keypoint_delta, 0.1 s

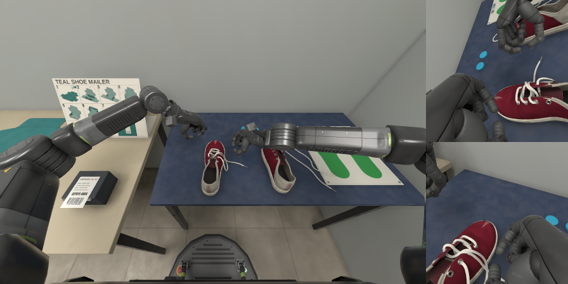R 85 472 370, -51 85 -10, -10 6 99, 6, tips 18 32 107, 18 62 108, 6 44 74, -9 40 66, -22 39 60. L -73 434 401, 4 100 -7, -88 0 -47, 4, tips 17 -33 106, 18 -62 108, 6 -43 74, -10 -41 66, -21 -39 60. Base. Head 0 46. Camera 601, 0 76 65, 100 0 0

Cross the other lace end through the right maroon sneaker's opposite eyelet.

R502511488481490518488492509t500501500i500500500m500500500r500499499l500500499 L500500500496500498504500502t500500500i500500500m500500499l500500500 B500500500
